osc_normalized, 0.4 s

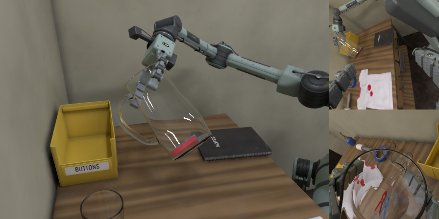R 533 -551 231, 84 22 -49, -23 -68 -70, 95. L 342 26 411, -21 -75 -63, -73 54 -41, 116. Camera 999 -213 476, -77 -46 -44, -51 86 0

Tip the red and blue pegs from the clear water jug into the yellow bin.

[0.141, -0.477, 0.018, 0.435, -0.084, -0.045, -0.48, 0.000, 0.000, 0.000, 0.000, 0.000, 0.000, -1.00]
